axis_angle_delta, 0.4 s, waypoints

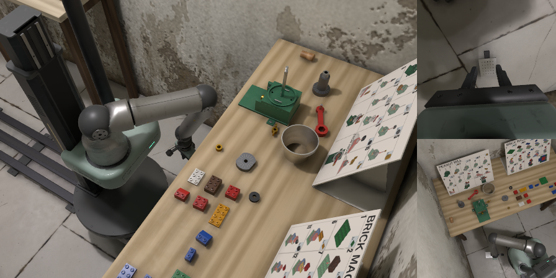R 132 327 142, 0 0 -100, -95 31 0, 43. Camera 787 -477 1765, -32 48 -82, 86 51 -3

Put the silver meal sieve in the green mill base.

position: 0.0 0.0 -4.9
